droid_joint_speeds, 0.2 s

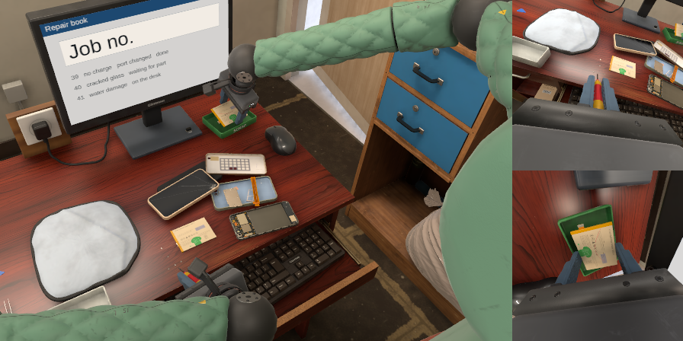R joints 91 39 -115 83 72 -51 -43, 959 -285 50, 38 -3 -92, 92 13 38, 62. L joints 66 32 -112 137 -4 -109 -70, 539 49 70, 86 9 -50, 10 -99 0, 13. Torso joints 664. Base. Camera 95 211 824, 58 -40 -71, -53 -85 4

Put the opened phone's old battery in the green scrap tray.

[0.02, -0.04, -0.08, -0.05, 0.04, 0.06, 0.00, 0.46, 0.01, 0.00, 0.01, 0.01, 0.01, -0.01, -0.01, 1.00, -0.008, 0.000, 0.000, 0.00]
